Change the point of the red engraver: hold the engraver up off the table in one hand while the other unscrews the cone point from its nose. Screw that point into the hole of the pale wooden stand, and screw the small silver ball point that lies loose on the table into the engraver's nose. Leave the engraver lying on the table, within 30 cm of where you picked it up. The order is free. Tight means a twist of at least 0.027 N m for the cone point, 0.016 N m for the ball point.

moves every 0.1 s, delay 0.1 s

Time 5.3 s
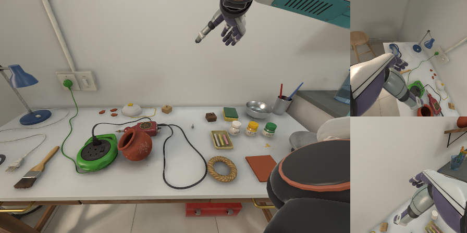C535 R534512376460568561582497557093t515490622i521603619m504605623r487605619l472601598e607505309 L409514295537555574590459485093t515510622i521397619m504395623r487394619l472398598e389522191

hold
Rm500499500
Ri498500500m500485501r500493502l500498501
Ri496500500m500461494r500464501l501481507
Ri495500500m501442477r501442485l504457503
Rm502448465r503438464l509439482
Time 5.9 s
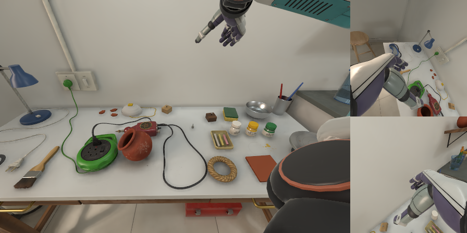C535 R534512376460568561582497557086t515490622i519603619m504579622r487585623l472591603e607505309 L409514295537555574590459485093t515510622i521397619m504395623r487394619l472398598e389522191

Rm502469470r504460461l509450468
Ri499500500m501488483r503482471l507473470
Rm501496493r501495487l503492483
Rr500498494
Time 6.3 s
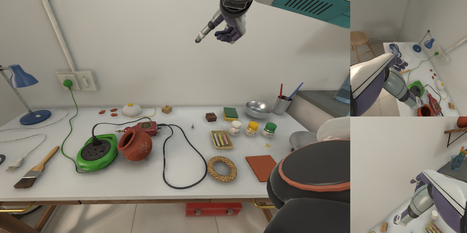C535 R534512376460568561582497557065t515490622i516603619m506537589r491532582l481534575e607505309 L409514295537555574590459485093t515510622i521397619m504395623r487394619l472398598e389522191

R500503500499499499500t500504500i500497501l501499497
R499509500498498497500t500508500i500494502r500500498
R498518501496496495500t500510500i499491503
R498527503493494493500t500511500i499490503
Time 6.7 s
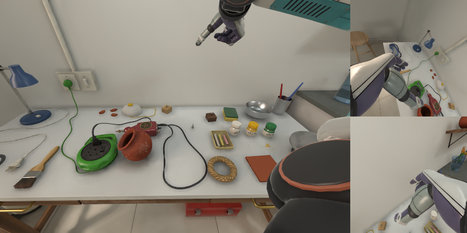C535 R534515377460571559581496559057t515495622i516599620m506536587r491531578l481532571e607505309 L409515295537555574590459485093t515510622i521397619m504395623r487394619l472398598e389522191

R497533503492492491500t500510496i499489497
R497538503491491489500t500512489i500489491
R496540503490491489500t500510487i501489485
R496541504490491489500t501509488i502490486
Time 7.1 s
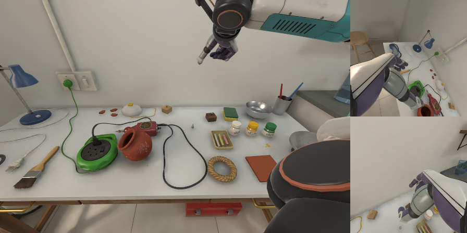C535 R533531377465583544572493569036t515510616i515585616m506536587r491531578l481532571e607507310 L409515295537555574590459485093t515510622i521397619m504395623r487394619l472398598e389522191

R496541504490491489500t501508492i502490491
R495541503490491489500t501509495i501490497
R495541503490491488500t501510497i501494500
R496541504490490488500t500504498i500495500
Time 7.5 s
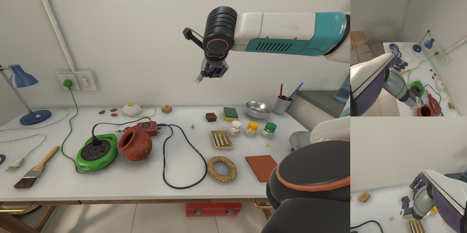C535 R531549378476593527560493580019t517520605i517573605m506536587r491531578l481532571e605509314 L409515295537555574590459485093t515510622i521397619m504395623r487394619l472398598e389522191

R496542504490490489500t500504499
R495542503490491489500t500500499i500497499 L501499499
R495543503491492490500t501507498i502491496m500499497r500499497l501500497
R496544503492493491500t501501500i500499500m500501500r500500499l501500500
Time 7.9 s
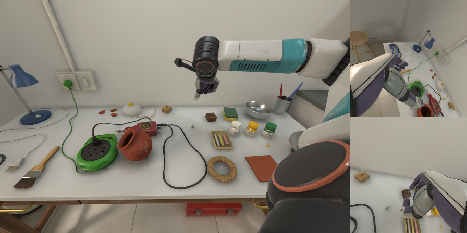C535 R529568380490599509547496588013t517525604i517569605m507536586r491531578l481532571e600518322 L409514295537555574590459485093t515510622i521397619m504395623r487394619l472398598e389522191

R497543502494494493500t500504499i500497499m500500499r500500499l501500499
R498541501496496496500t500498501i499505502m500501502r500500501l501500502
R499537500498498498500r500500501
R500534500499499499500
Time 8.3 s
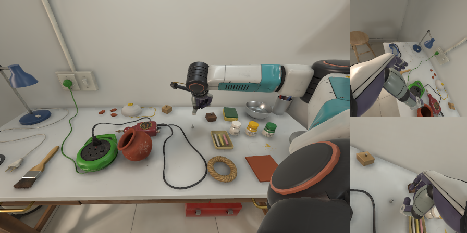C535 R528587380499600500540500592009t517528603i518567605m507536586r491531578l482532570e596531326 L409514295537555574590459485093t515510622i521397619m504395623r487394619l472398598e389522191

R500528500
R500521500 L500500500
R499511500 L500499500
hold
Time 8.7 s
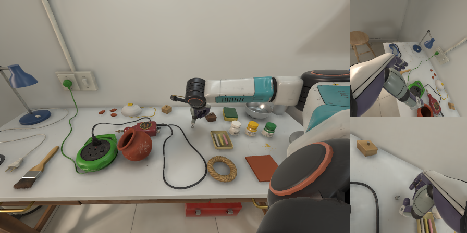C535 R528599380500600500539500592012t517526604i517569605m507536587r491531578l482532571e595537327 L409514295537555574590459485093t515510622i521397619m504395623r487394619l472398598e389522191

hold
R501499499
hold
R499502500
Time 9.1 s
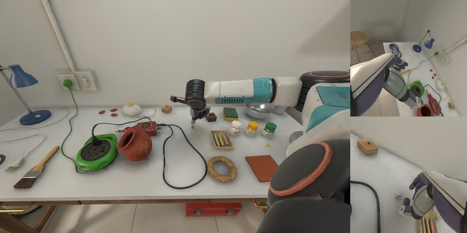C535 R528599380500600500539500592012t517526604i517569605m507536587r491531578l482532571e595537327 L409514295537555574590459485093t515510622i521397619m504395623r487394619l472398598e389522191

R496507499500500499500
R495510499
R496512499
R498512500
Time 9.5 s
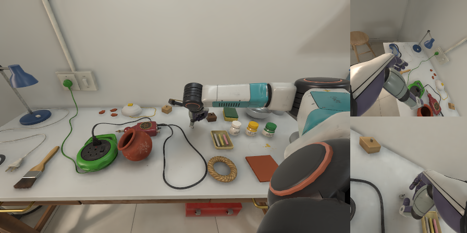C535 R527603380500600500539500592012t517526604i517569605m507536587r491531578l482532571e593542328 L409514295537555574590459485093t515510622i521397619m504395623r487394619l472398598e389522191

R499513500
R500512500 L500500499
R500511499
R500509500
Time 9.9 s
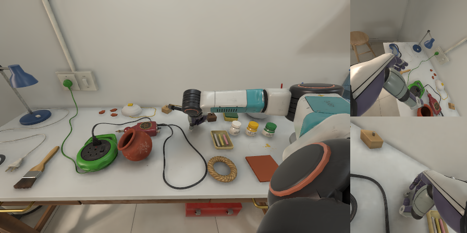C535 R526608380500600500539500592012t517526604i517569605m507536587r491531578l482532571e593545328 L409514295537555574590459485093t515510622i521397619m504395623r487394619l472398598e389522191

R500507500
hold
R501501499
hold
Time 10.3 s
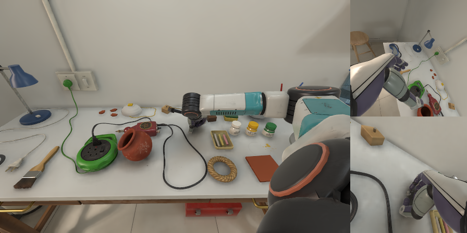C535 R526611380500600500539500592012t517526604i517569605m507536587r491531578l482532571e592546328 L409514295537555574590459485093t515510622i521397619m504395623r487394619l472398598e389522191

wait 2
R500500500
hold
R500500500501500501500
R500500500
R500500500500500500500
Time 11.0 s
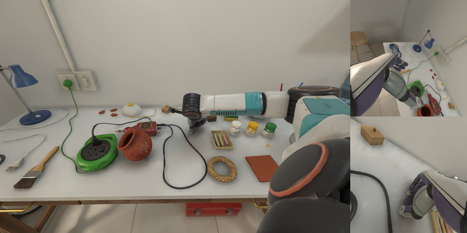C535 R526611380500600500539500592012t517526604i517569605m507536587r491531578l482532571e593546328 L409514295537555574590459485093t515510622i521397619m504395623r487394619l472398598e389522191

hold
hold
Rt500502500i500498500
Rt500505500i500495500
hold
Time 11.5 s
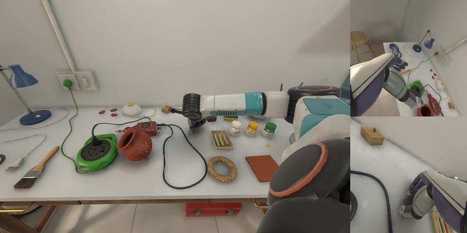C535 R526611380500600500539500592011t517527604i517569605m507536587r491531578l482532571e593546328 L409514295537555574590459485093t515510622i521397619m504395623r487394619l472398598e389522191

Ri501495499
Rt500502500i501495499
Ri501495499
Rt500502500i500495499
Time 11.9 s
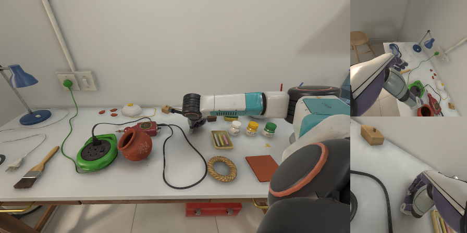C535 R526611380500600500539500592003t517532604i519562604m507536587r491531578l482532571e593546328 L409514295537555574590459485093t515510622i521397619m504395623r487394619l472398598e389522191

Rt500503500i500495499
Rt500504500i501495499
Rt500504500i501496499
Rt500501499i500499499r500500499
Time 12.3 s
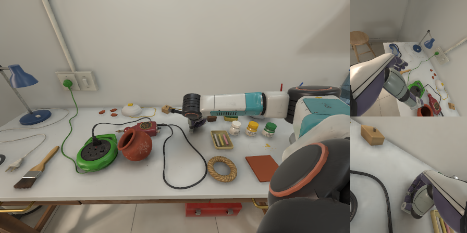C535 R526611380500600500539500592000t517534605i519557604m507536587r491531578l482532571e593546328 L409514295537555574590459485093t515510622i521397619m504395623r487394619l472398598e389522191

Rt501503497i501496497m500499497r500499496l501500498
Rt501506496i501494496m500498496l502499496
Rm500498496r500499496
Rt500506497i501492496m500498496r500499496l502499496
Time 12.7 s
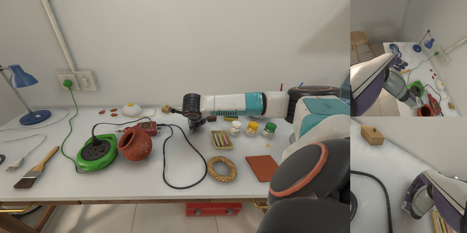C535 R526611380500600500539500592000t518536604i519557603m507535584r492531576l482531568e593546328 L409514295537555574590459485093t515510622i521397619m504395623r487394619l472398598e389522191

Rt500506497m500498496r500499496l501499496
Rm500498496r500499496l501499496
Rm500499496r500499496l501500496
Rm500499496r500499496l501500497
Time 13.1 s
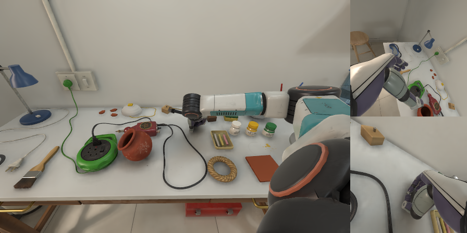C535 R526611380500600500539500592000t518536604i519557604m507533579r492529572l483530563e593546328 L409514295537555574590459485093t515510622i521397619m504395623r487394619l472398598e389522191

R500498500m500499496r500499496l501500497
R500491500m500499496r500499496
R499483501m500499496r500499496l500501498
R498472502
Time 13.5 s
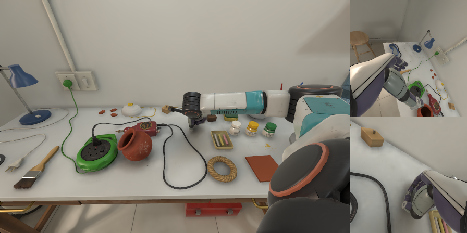C535 R526608380500600500539500592000t518536604i519557604m507532575r492528568l483530559e593546328 L409514295537555574590459485093t515510622i521397619m504395623r487394619l472398598e389522191

R496463503t500506496m500500497r500500497l500501499
R493457501500498500500
R488455498501497500500
R480458493503494501500m500501498r500501498l501500499
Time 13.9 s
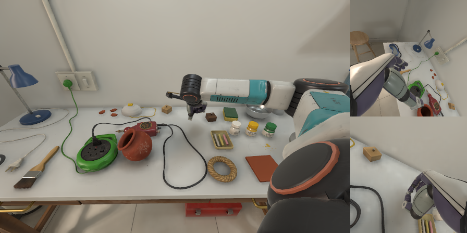C535 R524592381500600501538499593000t518536604i519557604m507532571r492528566l483531558e593542328 L409514295537555574590459485093t515510622i521397619m504395623r487394619l472398598e389522191

R471463487504491502500
R465470481506488502500 L501499499
R459479476507485502500
R456485474507484503500 L500500501
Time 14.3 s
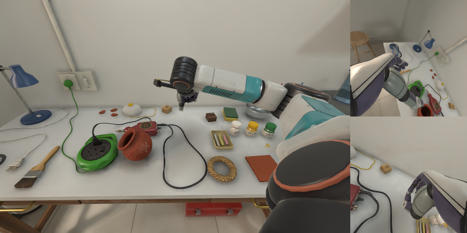C535 R510577375497600508523493597000t518536604i519557604m507533570r492529564l483531556e587547331 L409514295537555574590459485093t515510622i521397619m504395623r487394619l472398598e389522191

R456486474508484503500 L500499500
R456487473508484502500
R456488473507484502500 L500500500
R457490472506483502500
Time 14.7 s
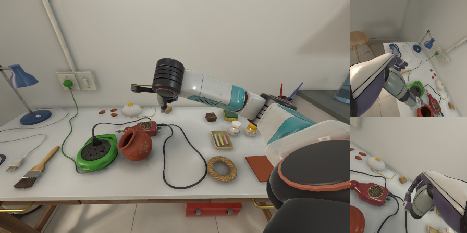C535 R490571363490598518499482598000t518536604i519557604m507533570r492529564l483531556e575557335 L409514295538555574590459485093t515510622i521397619m504395623r487394619l472398598e389522191

R457492469505482501500e468511507
R458495467503482500500
R460498467502482499500 L500499499
R464502466500482497500
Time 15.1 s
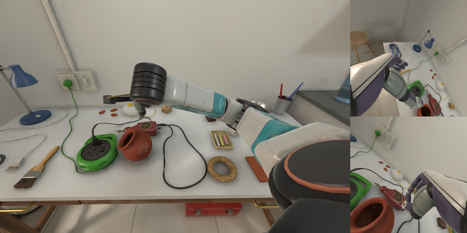C535 R469568348484596521470475592000t518536604i519557604m507533570r492529564l483531556e556564338 L409514295537555574590459485093t515510622i521397619m504395623r487394619l472398598e389522191

R467504466499482496500
R470507466498483494500
R474511467497483493500e472504499
R476512467496484492500e473503498
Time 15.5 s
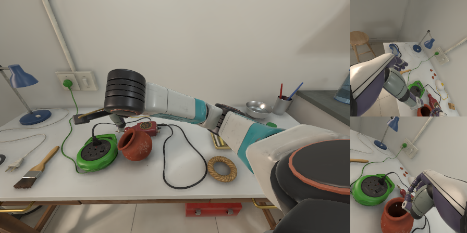C535 R457571334487598516448480583000t518536604i519557604m507533570r492529564l483531556e544567338 L409514295537555574590459485093t515510622i521397619m504395623r487394619l472398598e389522191

R478514467495485492500e472505496
R479518467495485492500
R481524468496486492500
R487529474497489494500
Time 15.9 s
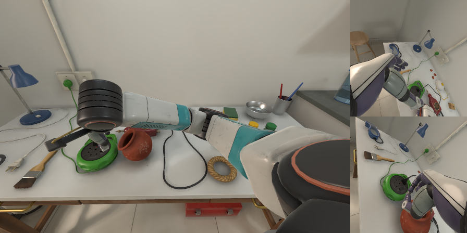C535 R448579319497600508428493570000t518536604i519557604m507533570r492529564l483531556e533569336 L409514295537555574590459485093t515510622i521397619m504395623r487394619l472398598e389522191

R494534481497493496500
R500535488498496498500
R504534492
R505532494
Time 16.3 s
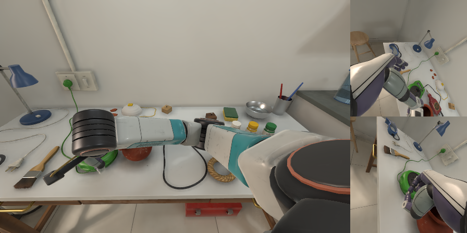C535 R446593312503600504422499562000t518536604i519557604m507533570r492529564l483531556e531576333 L409514295537555574590459485093t515510622i521397619m504395623r487394619l472398598e389522191

R505530495e515510495
R504525497
R503518498
R502509498
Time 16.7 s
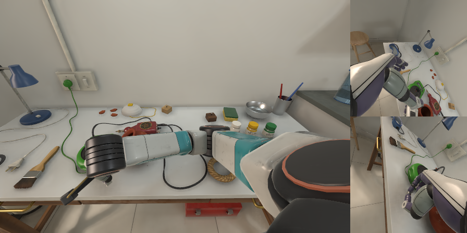C535 R448607310502600504422499562000t518536604i519557604m507533570r492529564l483531556e537582330 L409514295537555574590459485093t515510622i521397619m504395623r487394619l472398598e389522191

hold
hold
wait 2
R500502500
R500505500
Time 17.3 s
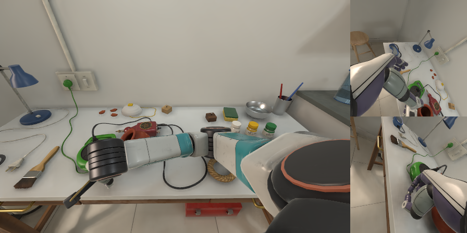C535 R448607310502600504422499562000t518536604i519557604m507533570r492529564l483531556e538582329 L409514295537555574590459485093t515510622i521397619m504395623r487394619l472398598e389522191

R500506500
R500505500
R500505500
R500504500
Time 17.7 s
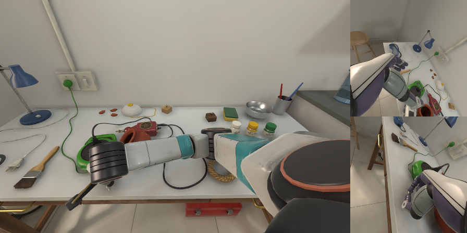C535 R448610310502600504422499562000t518536604i519557604m507533570r492529564l483531556e539583329 L409514295537555574590459485093t515510622i521397619m504395623r487394619l472398598e389522191

R500502500
hold
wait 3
R501499499
hold
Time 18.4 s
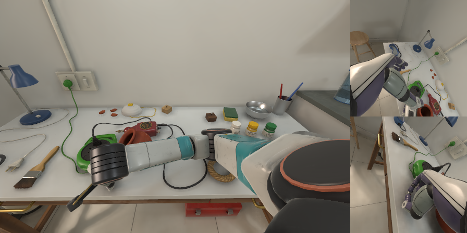C535 R448611310502600504422499562000t518536604i519557604m507533570r492529564l483531556e539583329 L409514295537555574590459485093t515510622i521397619m504395623r487394619l472398598e389522191

hold
hold
Rt500503498i501496498
Rt500499500i499500500r500500499
Ri500501500r500500499
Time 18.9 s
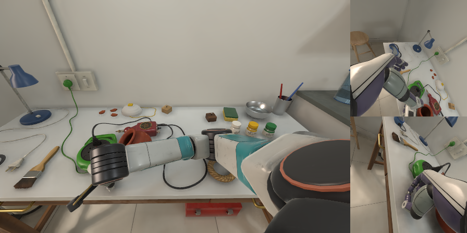C535 R448611310502600504422499562000t518536604i519558604m507533570r492529564l483531556e539583329 L409514295537555574590459485093t515510622i521397619m504395623r487394619l472398598e389522191

Rt500499500r499500500
Rt500499500i500501500r499500500
Rt500498500r500501500
Rt500495501i499505501m500500501r500500501l500500501
